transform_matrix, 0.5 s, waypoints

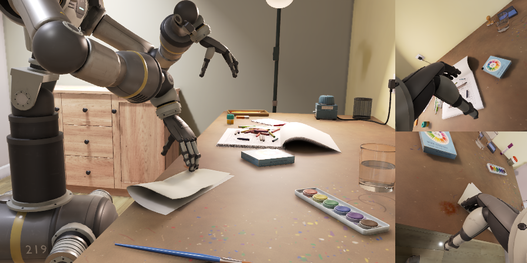R 479 -227 774, -20 13 -97, 81 -54 -24, 81, tips 12 -11 103, 18 88 105, 3 88 105, -10 90 102, -23 87 86. L 596 -37 985, 0 0 -100, -100 0 0, 81, tips 13 10 103, 18 -89 104, 3 -90 105, -11 -90 102, -24 -88 86. Camera 481 -1168 1031, 5 98 -19, 100 -5 1
right matrix: 0.553 0.810 -0.196 0.479 0.833 -0.537 0.130 -0.227 0.000 -0.235 -0.972 0.774; gripper: 0.081; thumb: 0.012 -0.011 0.103; index: 0.018 0.088 0.105; middle: 0.003 0.088 0.105; ring: -0.010 0.090 0.102; little: -0.023 0.087 0.086
left matrix: -0.001 -1.000 0.000 0.596 -1.000 0.001 -0.003 -0.037 0.003 0.000 -1.000 0.985; gripper: 0.081; thumb: 0.013 0.010 0.103; index: 0.018 -0.089 0.104; middle: 0.003 -0.090 0.105; ring: -0.011 -0.090 0.102; little: -0.024 -0.088 0.086

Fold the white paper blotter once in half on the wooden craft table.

right matrix: 0.374 0.900 -0.224 0.473 0.928 -0.362 0.092 -0.236 0.001 -0.242 -0.970 0.771; index: 0.018 0.090 0.105; middle: 0.004 0.091 0.105; ring: -0.010 0.090 0.103; little: -0.024 0.088 0.085
left matrix: -0.001 -1.000 -0.001 0.596 -1.000 0.001 -0.002 -0.037 0.002 0.001 -1.000 0.985
